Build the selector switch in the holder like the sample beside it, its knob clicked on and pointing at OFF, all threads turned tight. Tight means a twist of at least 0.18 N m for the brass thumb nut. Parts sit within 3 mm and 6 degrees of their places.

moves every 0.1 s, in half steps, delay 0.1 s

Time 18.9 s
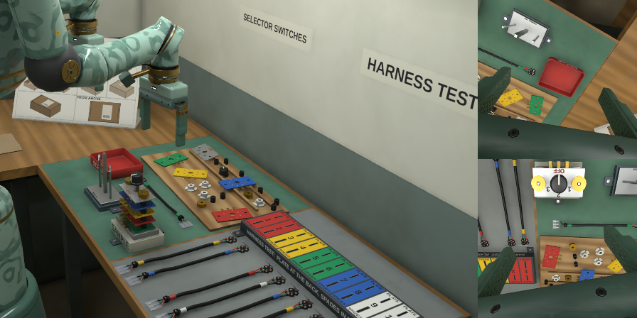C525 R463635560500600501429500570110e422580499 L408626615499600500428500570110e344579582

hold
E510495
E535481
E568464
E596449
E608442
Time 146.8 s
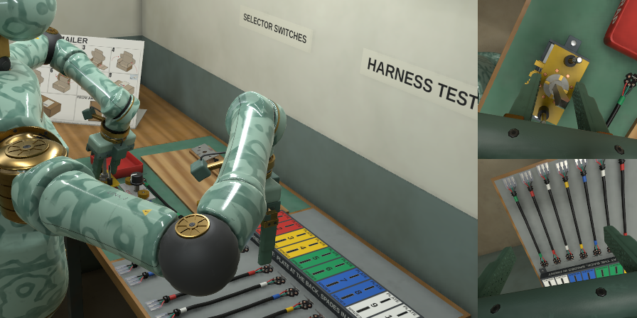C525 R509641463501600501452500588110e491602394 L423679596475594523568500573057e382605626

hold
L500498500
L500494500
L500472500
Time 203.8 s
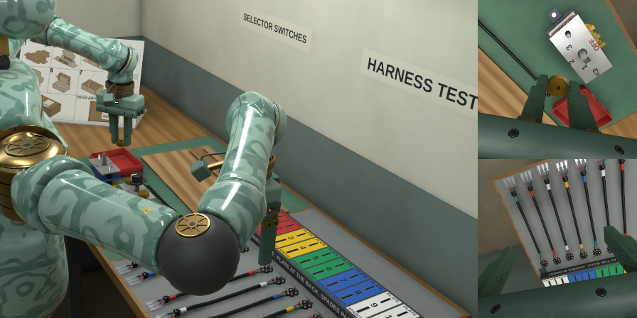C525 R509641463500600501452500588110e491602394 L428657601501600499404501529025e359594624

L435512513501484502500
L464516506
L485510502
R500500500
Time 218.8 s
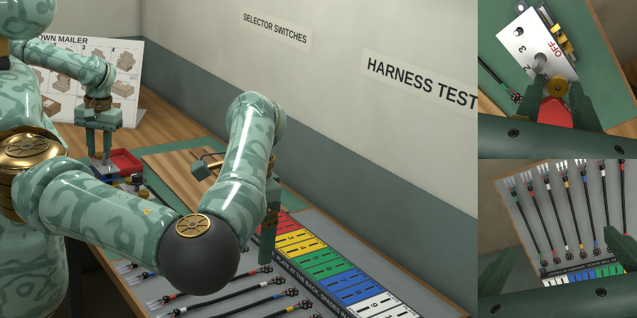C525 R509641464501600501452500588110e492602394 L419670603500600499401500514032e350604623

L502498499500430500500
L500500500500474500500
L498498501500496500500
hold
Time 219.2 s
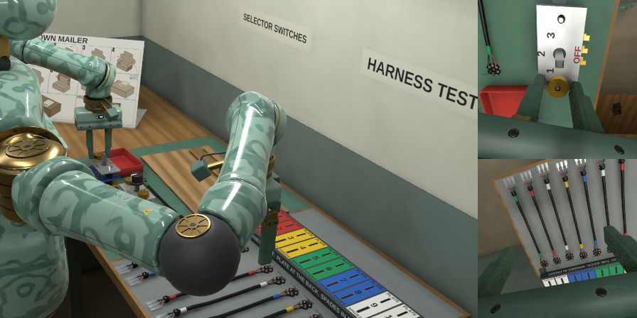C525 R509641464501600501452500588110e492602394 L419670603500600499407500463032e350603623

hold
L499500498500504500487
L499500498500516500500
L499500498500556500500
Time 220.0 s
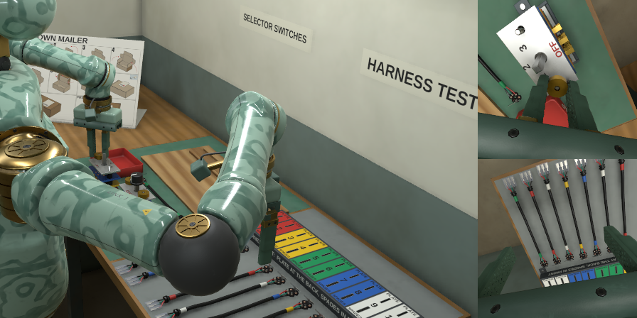C525 R509641464501600501452500588110e492602394 L418670603500600499405500532023e350604623

L500500500499622498500
L500500500499622498500e501496502
L502500499499622498500
L502500499499622498500
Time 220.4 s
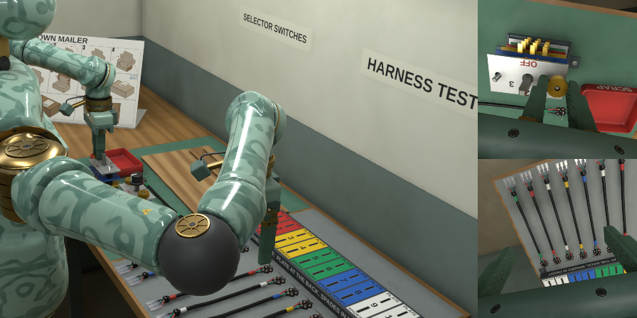C525 R508641464501600501452500588110e492602394 L418670603500600500474500597023e350603623

L501500497499622498500
L501500497499622498500
L501500497497622499500
L501500497497622499500
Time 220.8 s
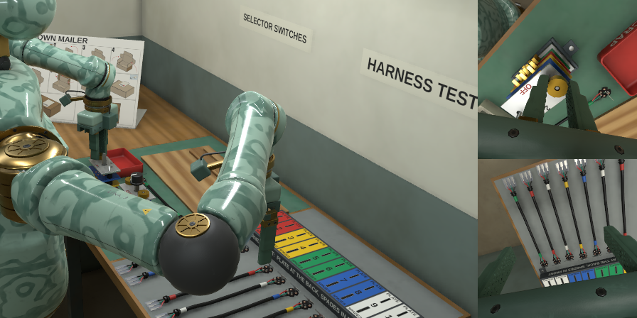C525 R508641464501600501452500588110e492602394 L418670604500600500558500581023e350604623

L501500497496622498500
L501500497497622499500
L501500497499622498500e501496502
L501500497499622498500
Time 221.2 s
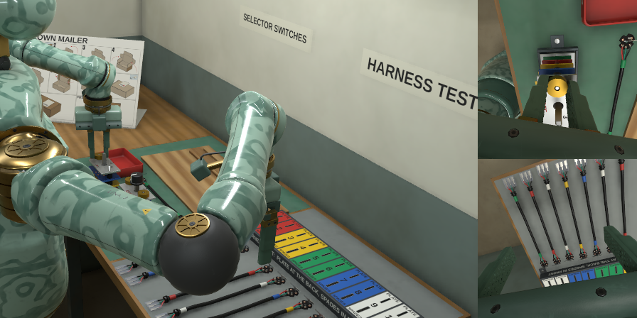C525 R508641464501600501452500588110e492602394 L418670604500600500600500507023e350605623

L501500497499622498500
L500500496499622498500
L500500496497622499500
L500500496497622499500
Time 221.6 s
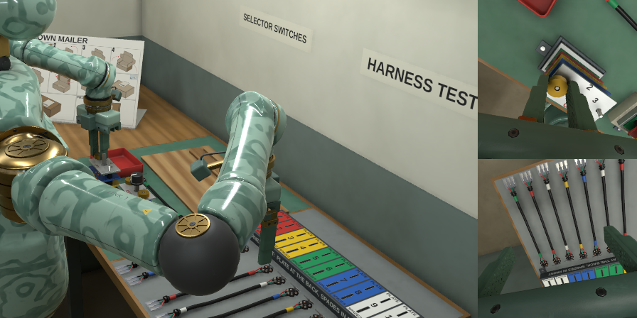C525 R509641464501600501452500588110e492602394 L419670604499600500569500427023e350605623

L501500497496622498500
L499500498496622498500
L499500498497618499500e498498501
L499500498499604498500
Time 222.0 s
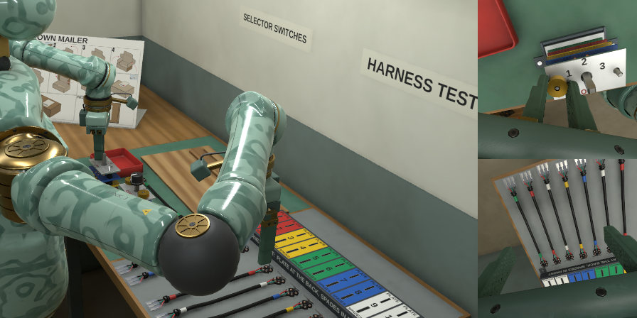C525 R509641464501600501452500588110e492602394 L419670603500600499499499400023e350606623

L499500498499586498500
L499500498499550498500
L499500498500518500500
hold
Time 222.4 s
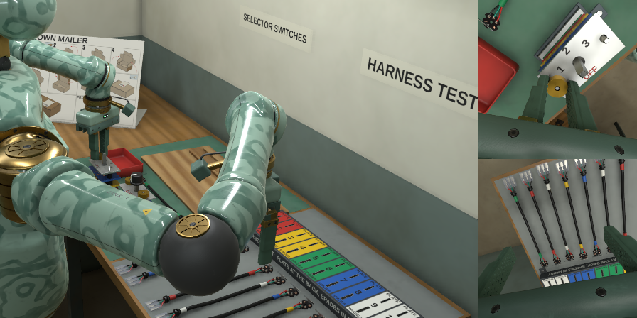C525 R509641464501600501452500588110e492602394 L419670603500600500451500413023e350606623

hold
L499500498498478501510
L499500498498450501508
L499498498500420500500
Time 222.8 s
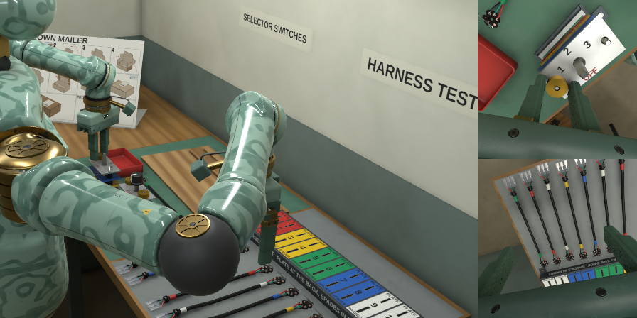C525 R509641464501600501452500588110e492602394 L418670603500600499460499408033e350606623

L500498500501400502500
L500498500501390502500
L500498500501386502500e499492503
L500498500501386502500
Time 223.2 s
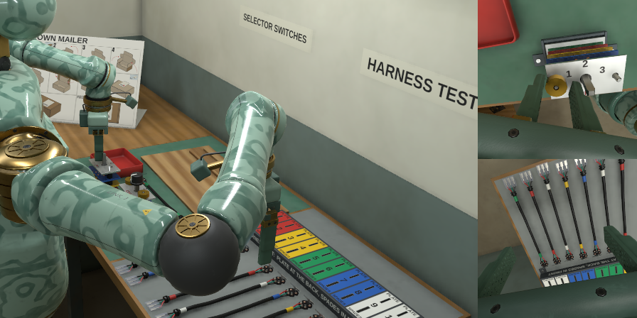C525 R509641464501600501452500588110e492602394 L418670603500600499540499409031e350605623

L500500500501386502500
L500500500501386502500
L498500501500386500500
L497500499500386500500
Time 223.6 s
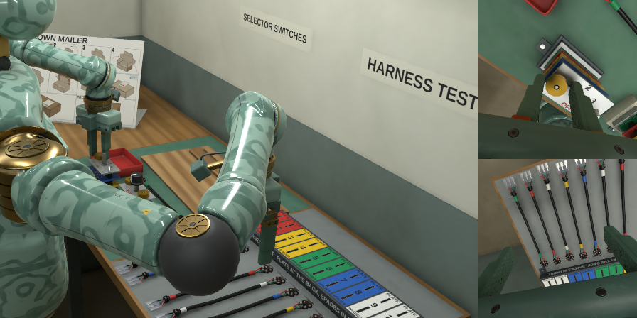C525 R509641464501600501452500588110e492602394 L419670603500600499594500467031e350605623

L499500498501386502500
L500498500501386502500
L500498500501386502500
L500498500501386502500e504494502
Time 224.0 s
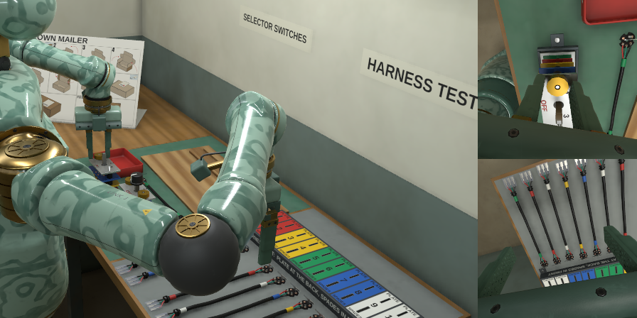C525 R509641464501600501452500588110e492602394 L418670603500600499588500547031e349605623

L500500500501386502500
L500500500500386500500
L499500498500386500500
L499498498501386502500
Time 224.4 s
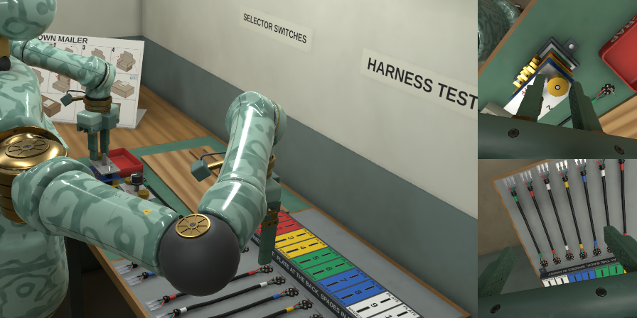C525 R509641464501600501452500588110e492602394 L419670603500600499525501597031e349604623

L500498500501386502500e502492503
L500500500500386500500
L500500500500386500500
L497500499498386501500
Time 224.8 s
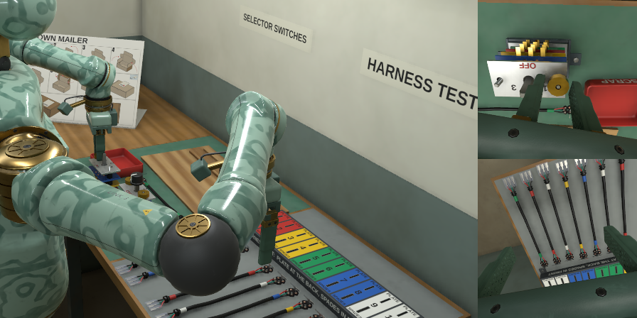C525 R509641464501600501452500588110e492602394 L419670603500600499446501584031e350604623

L497498499499386503500
L500498500501386502500
L500500500501386502500
L500500500500386500500
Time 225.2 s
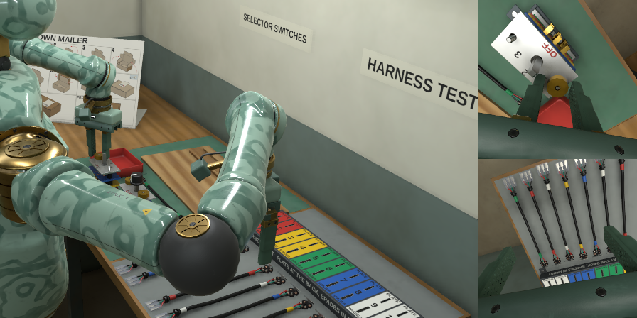C525 R509641464501600501452500588110e492602394 L419670603500600499402500518031e350604623

L499500498500394500500e499492503
L499498498500432500500
L500498500500474500500
hold
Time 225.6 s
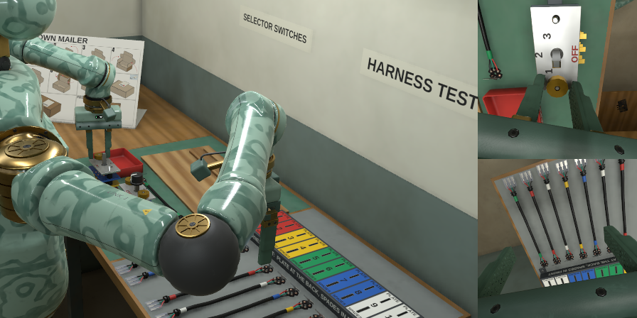C525 R509641464501600501452500588110e492602394 L419670603500600499405500468031e350603623

hold
L500498500500504500488
L499498498500516500500
L499498498502556499500
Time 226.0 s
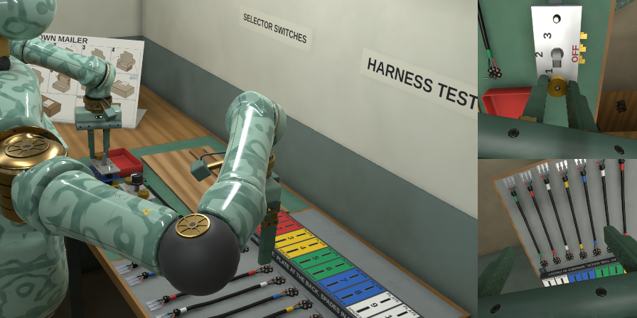C525 R509641464501600501452500588110e492602394 L419670603500600499404500472023e350603623

L499498498502596499500
L499498498499618498493
L499498498499622498504
L500498500499622498500
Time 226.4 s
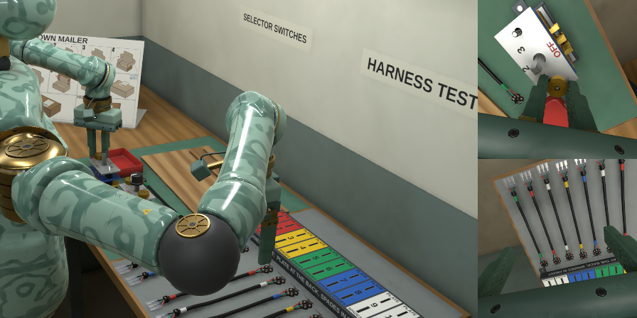C525 R509641464501600501452500588110e492602394 L418670603500600499411500546023e350604623

L500498500499622498500
L499498498499622498500
L501500497499622498500
L501500497499622498500e501496502
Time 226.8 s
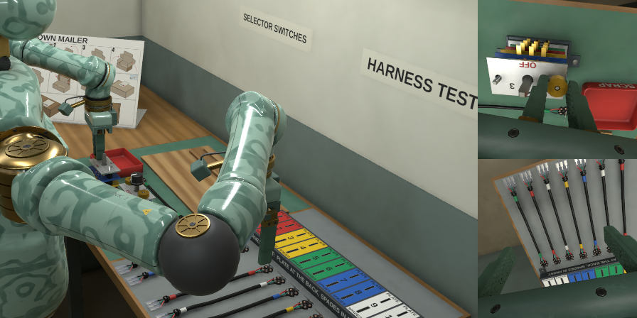C525 R509641464501600501452500588110e492602394 L418670603500600499479500598023e350604623

L501500497499622498500
L501500497499624498500
L499500498500460500500
L499498498501410502490
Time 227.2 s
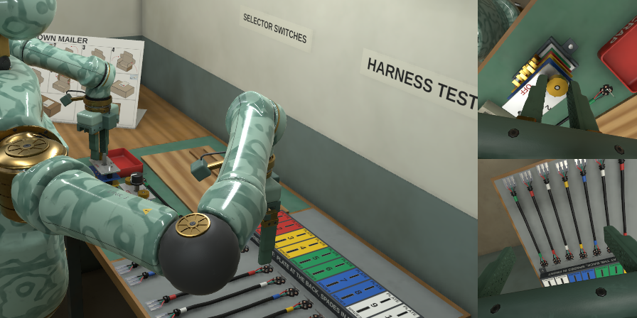C525 R509641464500600501452500588110e492602394 L419670603500600500532500595025e350604623

L497498499500436500490
hold
hold
L499498498498476501508
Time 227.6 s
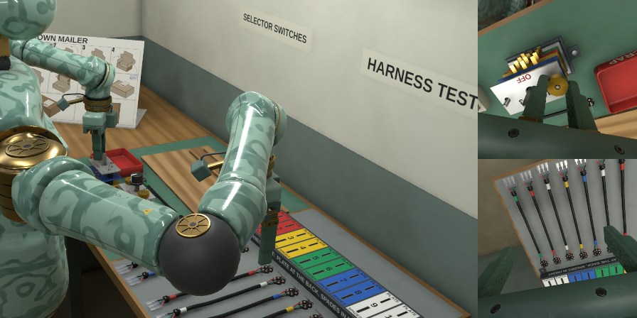C525 R509641464500600501452500588110e491602394 L419670604501600500505500600023e349604623

L498498497498450501500
L498498497500420500500
L497498495501396502500
L498498497499384503500
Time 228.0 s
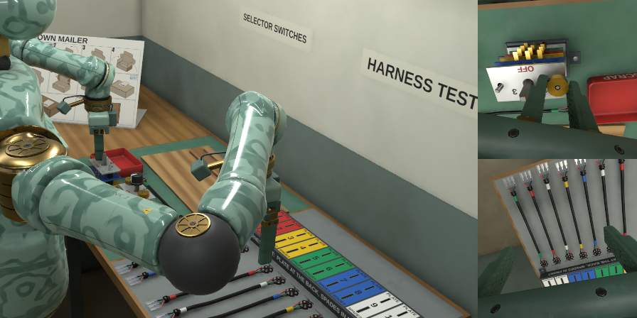C525 R509641464501600501452500588110e492602394 L418670603500600500454500589031e349604623

L499500498500382500500
L500500500500382500500
L498500501500384500500e501494502
L500500500500384500500
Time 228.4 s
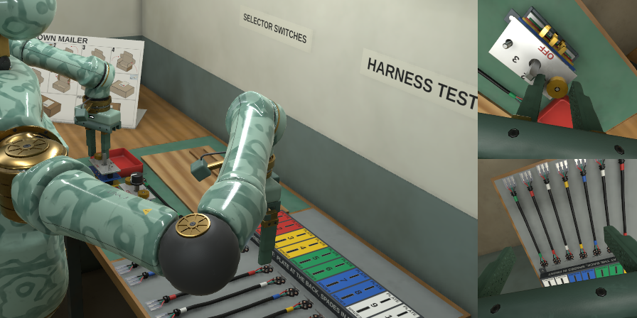C525 R508641464501600501452500588110e492602394 L418670603500600499403500525031e350604623

L500498500500390500500
L499500498500430500500
L497500499500474500500
L499500498500496500500
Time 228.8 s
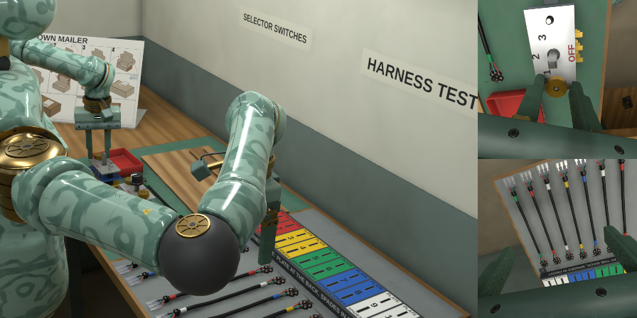C525 R509641464501600501452500588110e492602394 L418670603500600499404500473031e349604623

L500498500
L500498500500502500488
L500498500500504500500
L500498500500512500500
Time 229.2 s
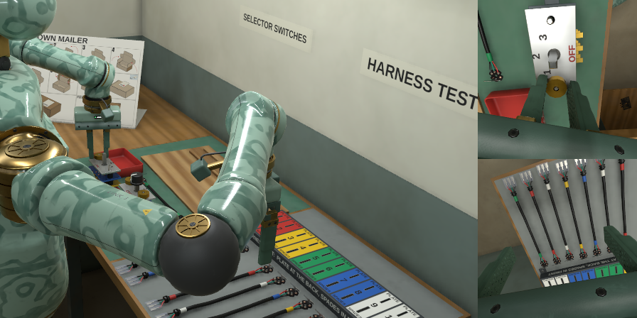C525 R509641464501600501452500588110e492602394 L418670603500600499404500474023e350604623

L500498500500528500500
L498498501500546500500
L498498501500554500493
L498498501500554500504
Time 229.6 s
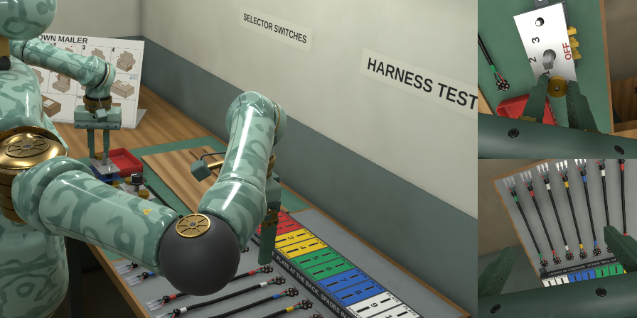C525 R509641464500600501452500588110e492602394 L419670603500600499400500501023e350604623

L499500498500490500500
hold
hold
hold
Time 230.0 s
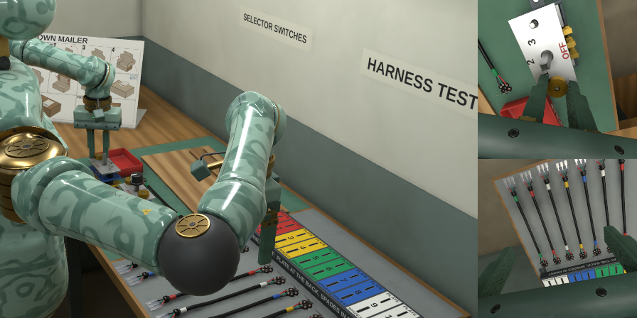C525 R509641464501600501452500588110e492602394 L418670603500600499400500497023e350604623

hold
L500498500500498500510
L500498500500498500508
hold
hold
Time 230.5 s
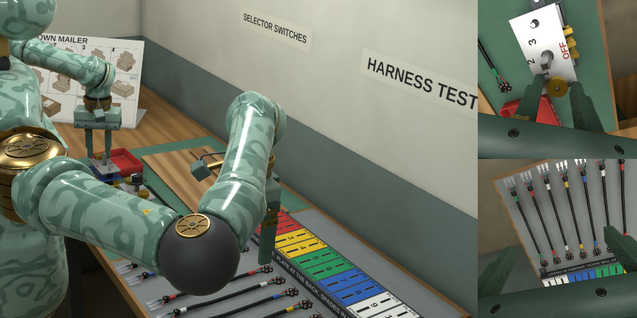C525 R509641464501600501452500588110e492602394 L418670603500600499400500497031e350604623

hold
hold
L498500501500504500500
L498500501500526500500
L500500500500554500500
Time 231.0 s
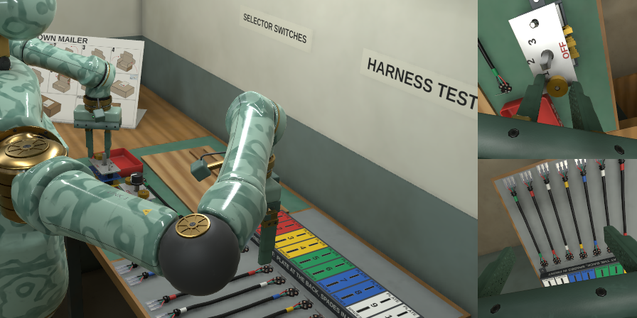C525 R509641464501600501452500588110e492602394 L418670603500600499400500504031e350604623

L500498500499584498500
L500498500499606498500
L500498500499618498500
L499500498500622500500
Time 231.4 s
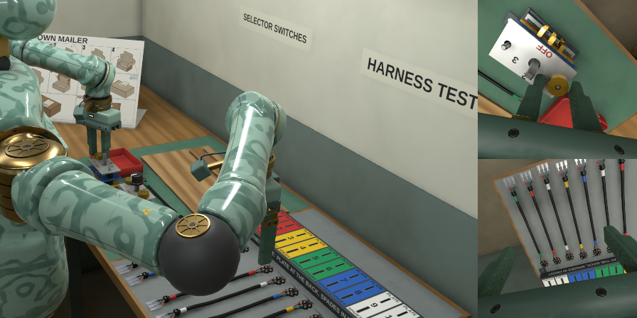C525 R509641464501600501452500588110e492602394 L419669603500600499427501568031e349605623

L500500500500620500500
L500500500500620500500
L498500501499620498500e498496501
L498500501499620498500
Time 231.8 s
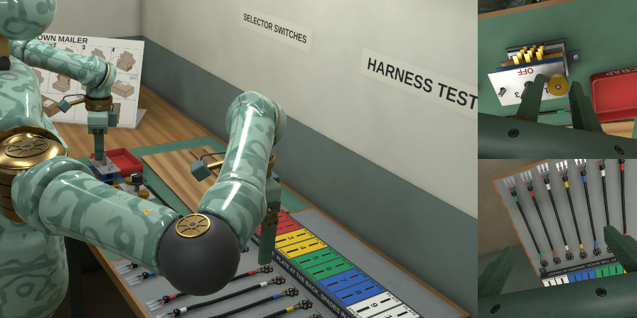C525 R509641464501600501452500588110e492602394 L419670603500600499505501600031e350605623

L500498500501620497500
L499500498501620497500
L499500498500622500500
L499500498500622500500
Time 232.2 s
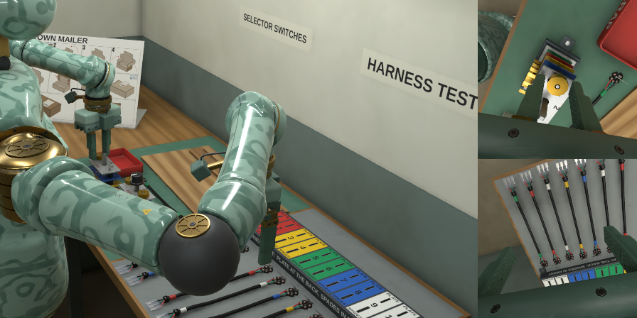C525 R509641464501600501452500588110e492602394 L418670603500600499579501561031e349605623

L500498500499620498500
L498498501499620498500
L500498500501620497500
L500500500501620497500e501494502
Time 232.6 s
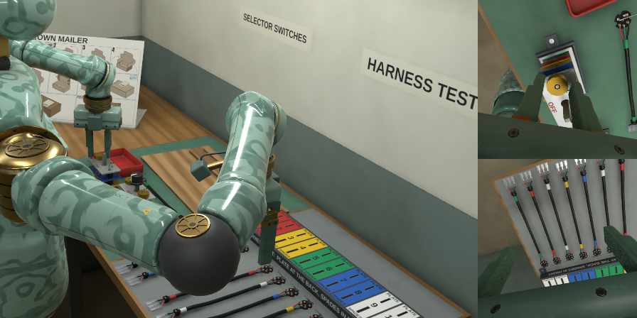C525 R509641464501600501452500588110e492602394 L418669603500600499598500479031e349606623

L500500500500620500500
L500498500500620500500
L499500498500620500500
L497500499499620498500
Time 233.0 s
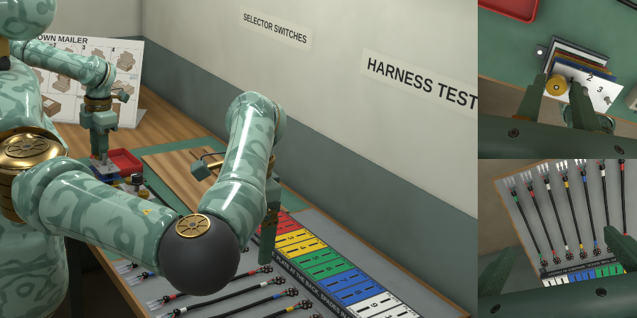C525 R509641464501600501452500588110e492602394 L419669603500600499556500417031e350605623

L497500499499620498500
L500498500499610498500
L500498500499568498500
L500500500
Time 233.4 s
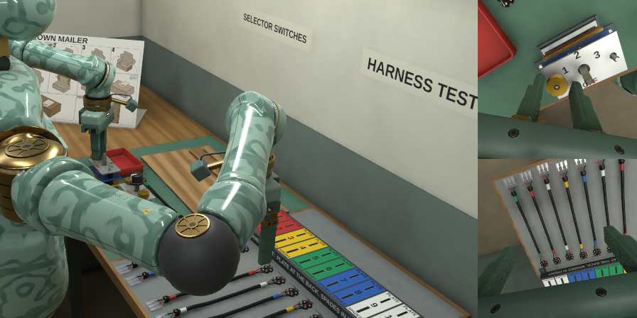C525 R509641464501600501452500588110e492602394 L418669603500600499477499403031e349606623

hold
L500500500500500500500
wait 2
L499498498500500500504
hold
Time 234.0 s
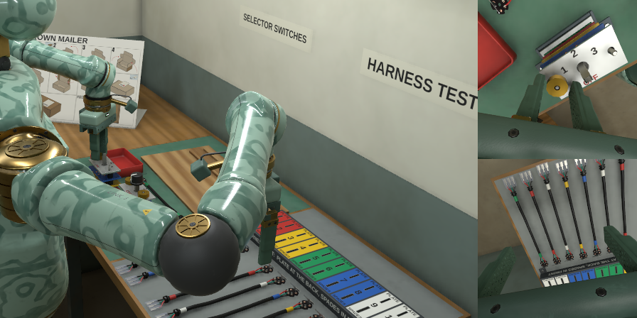C525 R509641464501600501452500588110e492602394 L418670604500600499475499403032e349606623

L500492500
L501468502
L507440500502498499500
L523418499501494497500
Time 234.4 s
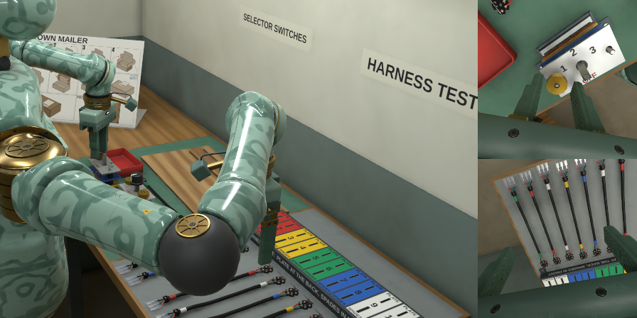C525 R509641464501600501452500588110e492602394 L419665604500600499475499403035e349605623

L545410500498490494500e537470510
L573424503497486492500e558464513
L595448504499486491500e583466511
L608474502499484491500e591474509
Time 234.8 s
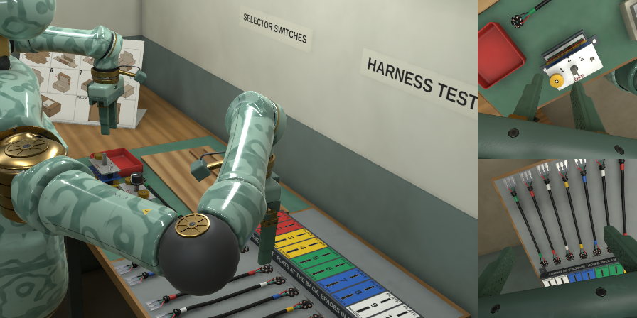C525 R508641463501600501452500588110e492602394 L430649604505600498483499401035e361598625

L614488501500484488500
L617498501500484488500
L618500503499484487500
L618502503499484487500
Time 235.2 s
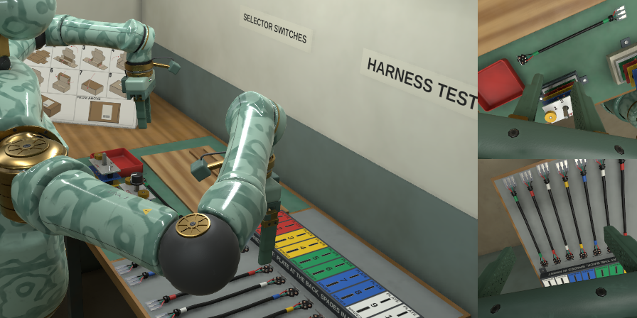C525 R508641464501600501452500588110e492602394 L454646604512599498494499400035e381596625

L618500503501486487500
L616500504501486487500e589498476
L616502504501484487500e586500471
L616508504503484486500e587506466
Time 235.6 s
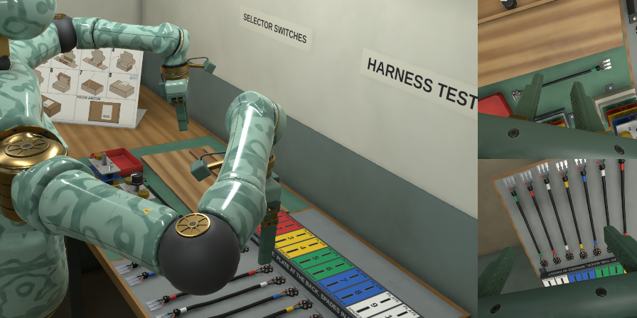C525 R509641464501600501452500588110e492602394 L478646605520598500505499400035e400595620

L614520504503484486500e587516461
L606540503503484486500e577528461
L595562504503484486500e570538460
L573584503503484486500
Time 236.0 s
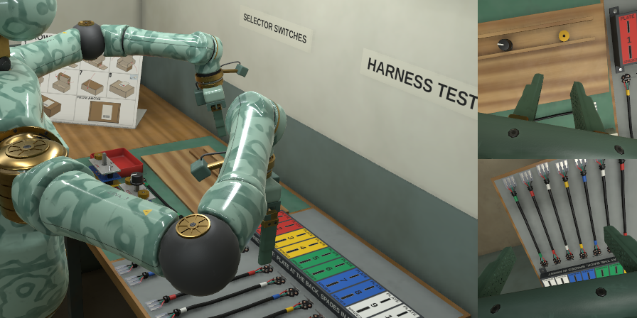C525 R509641464501600501452500588110e492602394 L501652606527596504516499401035e416600612

L554598503504484488500
L538608504504486488500
L531608504502488489500
L522594505502490492500
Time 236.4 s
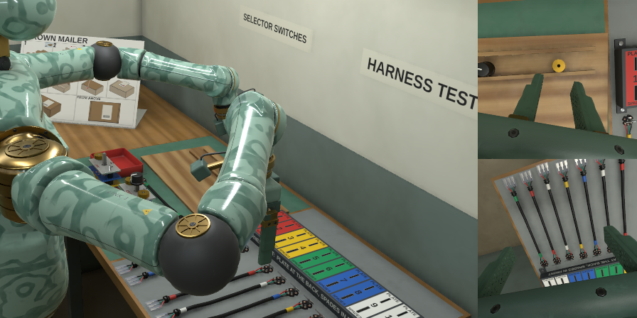C525 R509641464501600501452500588110e492602394 L512672606533594509527499404035e423612606

L515572502
L506540501
hold
hold
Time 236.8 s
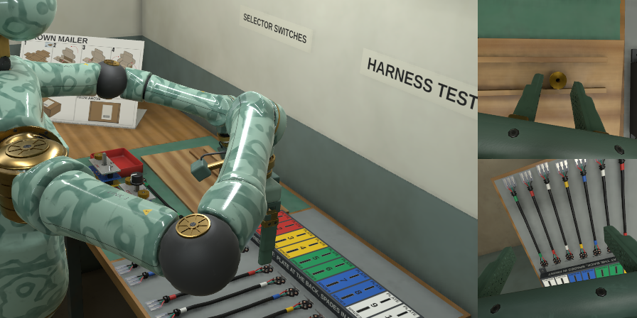C525 R509641464501600501452500588110e492602394 L515684607535593510530499405035e425618604

L498500501
L500504500
L506518498502502499500
L510532496
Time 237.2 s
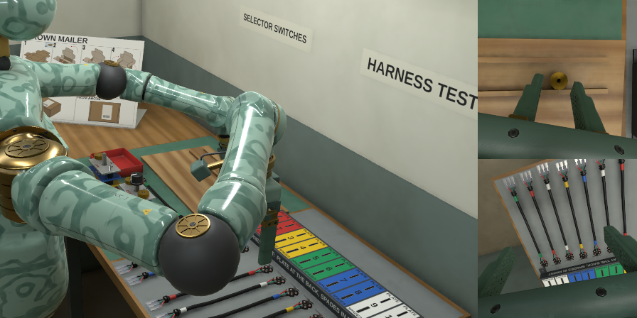C525 R509641464501600501452500588110e492602394 L515685607535593511530500405035e425619603

L512538497
L509532499500502500500
L504518500
hold
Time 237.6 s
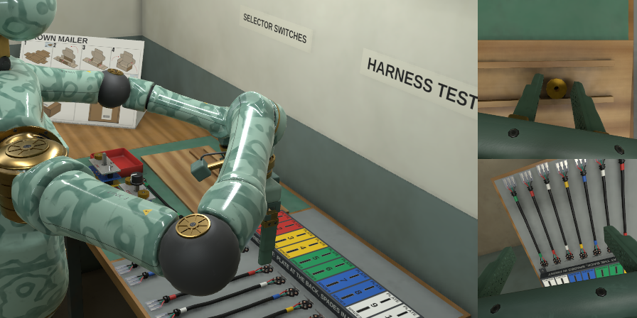C525 R509641464500600501452500588110e492602394 L517692607536593510528500404035e428623599

hold
L500498500501500497485
hold
L500498500500500500500
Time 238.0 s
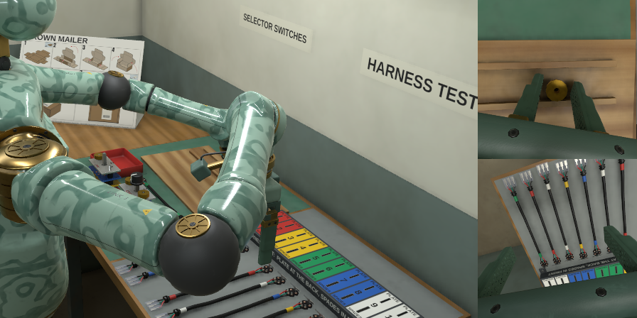C525 R509641464501600501452500588110e492602394 L518692607537592511528500404024e427623600

L500498500500500500495
L499498498500500500500
L494482499500498500500e498482508
L492456498500496500500
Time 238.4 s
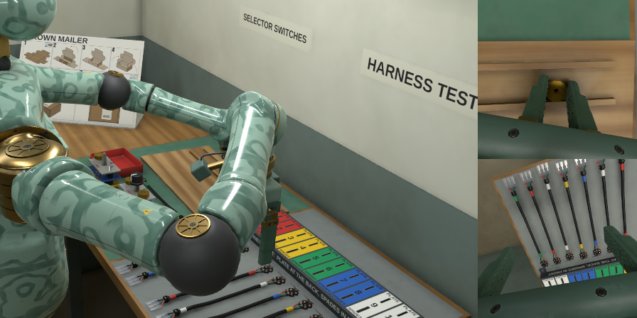C525 R509641464500600501452500588110e492602394 L517692607536593511528500404023e427622600

L469440496500480500500
L433442491498458501500
L405452489498438501500
L397458487499430503500
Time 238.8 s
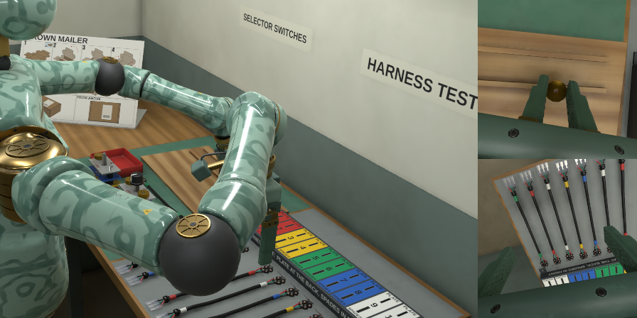C525 R509641464500600501452500588110e492602394 L509681605534592518547499412023e419612610

L396462485499426503500e469444527
L396462485499424503500
L395462484499424503500
L395462484499424503500
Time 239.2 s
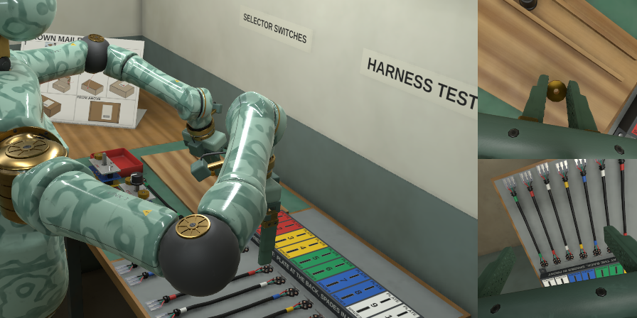C525 R509641464500600501452500588110e492602394 L488673602521593531585498448023e412601615

L394462482499424503500
L394462482499424503500
L394462479500424504500
L394462479500424504500
